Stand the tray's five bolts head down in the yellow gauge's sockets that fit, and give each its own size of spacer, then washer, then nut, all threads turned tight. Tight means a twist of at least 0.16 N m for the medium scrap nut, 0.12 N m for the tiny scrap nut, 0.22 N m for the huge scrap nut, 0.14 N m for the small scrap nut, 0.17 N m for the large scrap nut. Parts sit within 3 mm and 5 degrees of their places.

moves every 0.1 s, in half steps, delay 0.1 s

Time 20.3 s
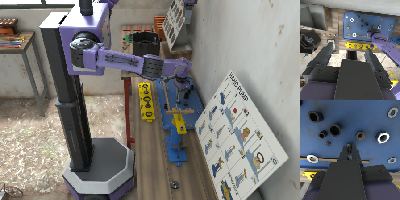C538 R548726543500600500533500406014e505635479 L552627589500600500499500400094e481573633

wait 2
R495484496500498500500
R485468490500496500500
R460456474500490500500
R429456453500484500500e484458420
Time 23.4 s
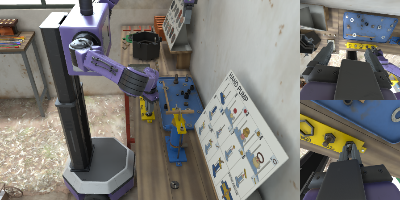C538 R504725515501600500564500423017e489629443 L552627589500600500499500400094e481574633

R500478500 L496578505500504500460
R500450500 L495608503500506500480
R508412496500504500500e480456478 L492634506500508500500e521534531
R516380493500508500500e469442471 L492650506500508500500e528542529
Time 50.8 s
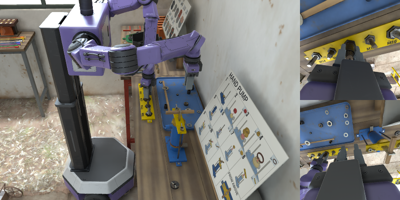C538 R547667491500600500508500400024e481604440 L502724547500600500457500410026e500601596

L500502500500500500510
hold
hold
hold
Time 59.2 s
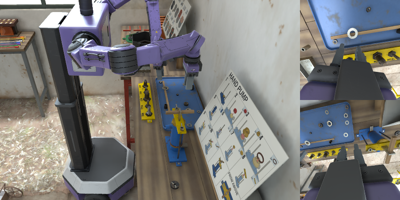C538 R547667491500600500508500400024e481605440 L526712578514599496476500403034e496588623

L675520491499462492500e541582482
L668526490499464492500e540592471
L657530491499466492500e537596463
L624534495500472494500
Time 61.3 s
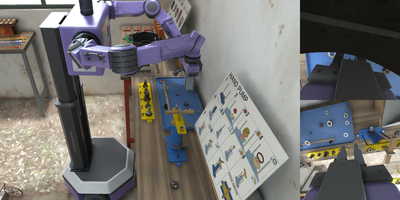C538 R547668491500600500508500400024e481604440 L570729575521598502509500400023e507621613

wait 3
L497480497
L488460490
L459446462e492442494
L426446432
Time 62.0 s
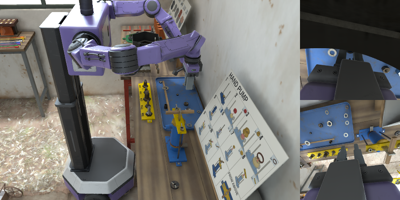C538 R548668491500600500508500400024e481604440 L569727575521598502509500400023e507618613

L397454402
L382460389
L374468383e469434416
L371472380e464446412
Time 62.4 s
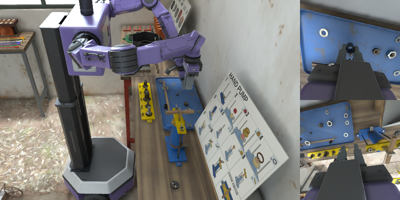C538 R548668491500600500508500400024e481605440 L558719564522598502509500400022e504606605

L370474382e468464423
L370478382e478486442
L370480382e492512459
L371482380e503534469
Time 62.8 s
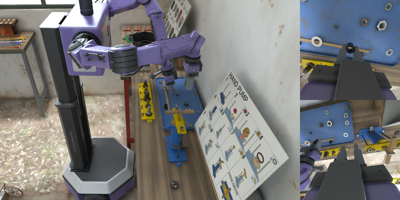C538 R547668491500600500508500400024e481604440 L536714544522598502509500400022e498598592

L377486382e507550470
L383490390e510568467
L408498411e507568467
L432504435e503560469
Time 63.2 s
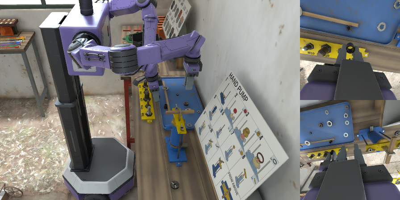C538 R547668491500600500508500400024e481604440 L512711522521598503509501400022e499605587

L461506462e501538483
hold
hold
hold
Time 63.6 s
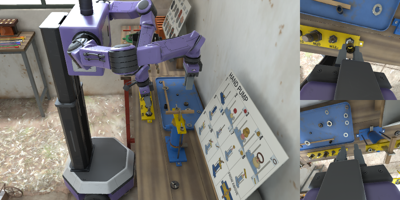C538 R547668491500600500508500400024e481604440 L503712514521598502509500400022e499613583

hold
L499506502500500500504e503512500
L499514502e504520501
L499518502e508528506
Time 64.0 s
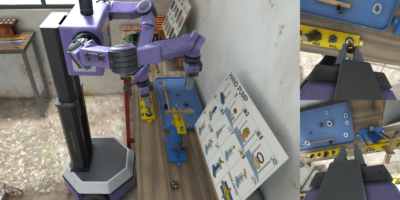C538 R547668491500600500508500400024e481604440 L503713514521598502509500400023e499614583

L500520503e508530506
L499524502e508536506
L499530502e506540502
L500534500e505540504
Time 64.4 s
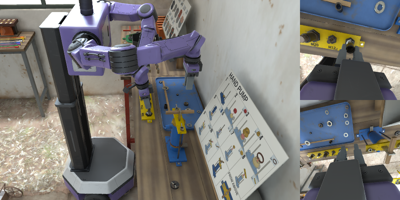C538 R548668491500600500508500400024e481604440 L503716514521598502509500400023e501619584

L500534500e503540500
L500534500e503538500
L500532500e502540504
L500528500500500500500e502538507
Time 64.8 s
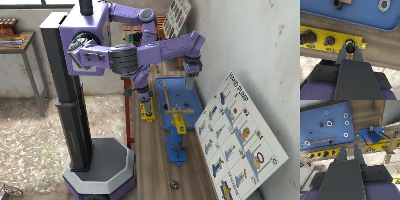C538 R548668491500600500508500400024e481604440 L503722514521598502509500400023e501625585

L500522500e500532503
Le500520503
hold
hold
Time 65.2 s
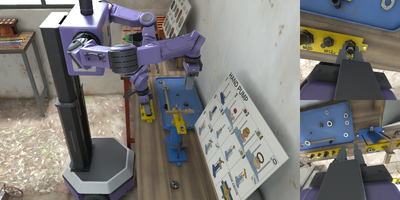C538 R548667491500600500508500400024e481604440 L503725514521598502509500400023e501631585

hold
hold
L499502502502500501511
hold
hold
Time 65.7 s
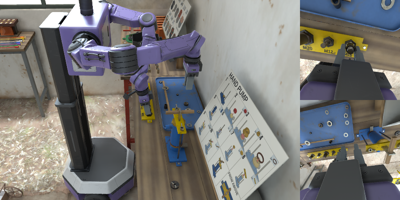C538 R547668491500600500508500400024e481605440 L503726514521598502509501400034e502631585

hold
L500488500
L500470500
L507444504499502502500e509468518
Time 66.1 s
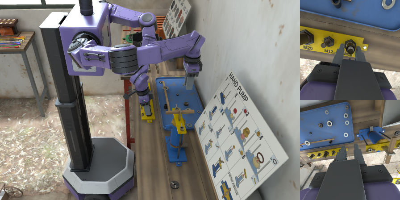C538 R547668491500600500508500400024e481605440 L503725514521598503509501400034e501631585

Re498498499 L518424510499506504500e513458534
L545430528499514510500e519470558
L579466549500524518500e523504578
L606506564501530524497e520538588
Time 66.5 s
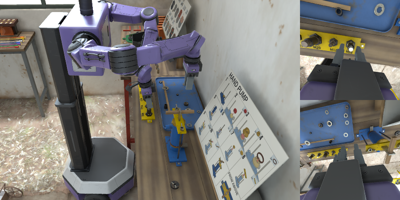C538 R547668491500600500509500400024e481604440 L507714516518598501504501400034e503625590

L613536567501532527500e513560571
L597548559501528524500e504562548
L572548545501522517500
L544536529499514510500
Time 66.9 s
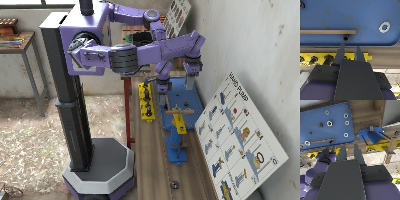C538 R548668491500600500508500400024e481604440 L525719526503600500487501401031e506633602

hold
L508508506
hold
hold
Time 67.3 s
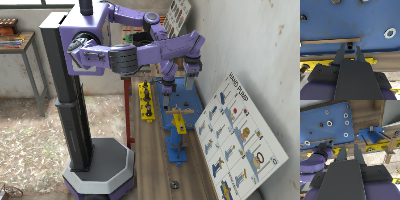C538 R547668491500600500508500400024e481604440 L529722529500600500482500402031e506637604

hold
L500510497
L500522497
L498530499
L498530499
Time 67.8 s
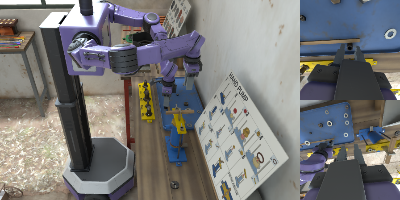C538 R547668491500600500508500400024e481604440 L529724529500600500482500402031e506638603

L500524500
L500518500
hold
L500504500501500498469
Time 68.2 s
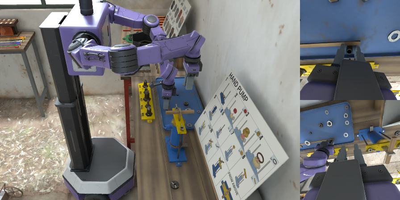C538 R548668491500600500508500400024e481604440 L529728529500600500483500402031e505640602

hold
hold
hold
hold
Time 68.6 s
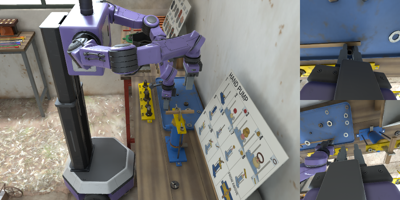C538 R547668491500600500508500400024e481604440 L529729529501600501483501402018e505640602

hold
L496482502
L486464501e506482515
L456446502e509466523
L422438502e509454529
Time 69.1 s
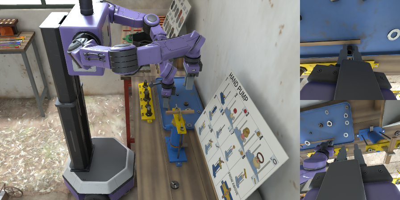C538 R548668491500600500508500400024e481604440 L527726529501600500483501402018e505639603

L395438506e509446523
L386444508e506448521
L400462507e504458508
L422478505e500476500
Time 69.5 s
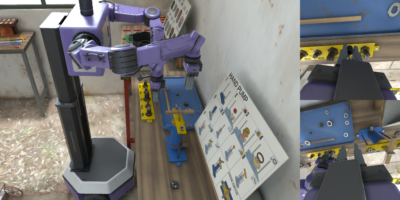C538 R547668491500600500508500400024e481605440 L511716530501600500482500402018e507631607

L453492502
L477496502502500501500
hold
hold
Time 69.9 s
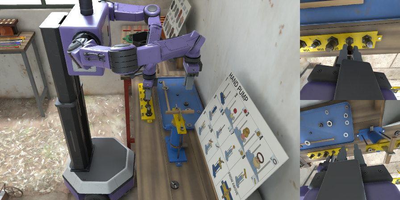C538 R547668491500600500508500400024e481604440 L504714530501600501482501402018e507627607

hold
L502506501500500500504
L500514503499500502500
L500520503
L502522501
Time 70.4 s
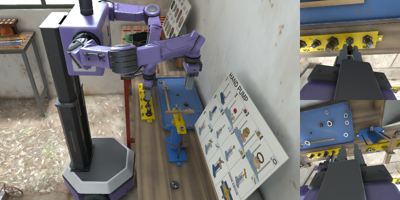C538 R547668491500600500508500400024e481604440 L503715530500600501482501402018e507628607

L502528501
L500536500
L499542502e498528496
L500542500498500499500e497534497
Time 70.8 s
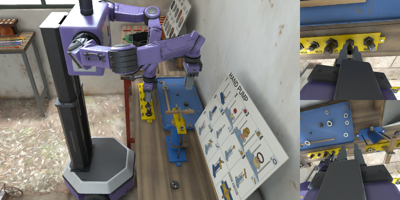C538 R547668491500600500508500400024e481604440 L504718531500600501483501402018e507630607

L500534500e497528500
L500524500
hold
hold
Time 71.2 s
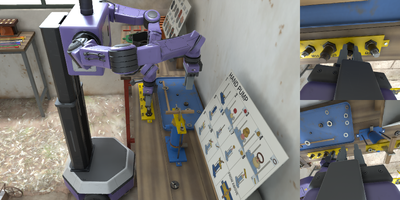C538 R548668491500600500508500400024e481604440 L504725531500600500482500402018e507635606

hold
L500500500500500500515
hold
hold
